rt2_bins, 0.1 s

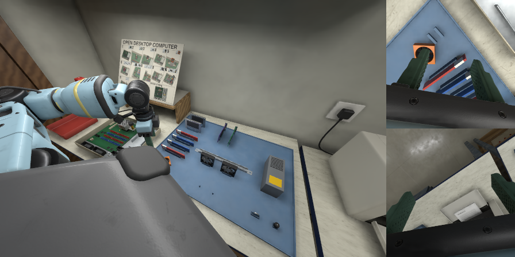R 331 -374 400, 0 0 -100, 0 100 0, 110. L 297 462 115, 0 1 -100, 56 83 1, 60. Base. Head 49 41. Camera 180 63 509, 49 56 -66, 75 -66 0

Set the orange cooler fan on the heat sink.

0 128 128 128 128 128 128 0 130 113 120 127 128 137 117 128 128 128 128 128
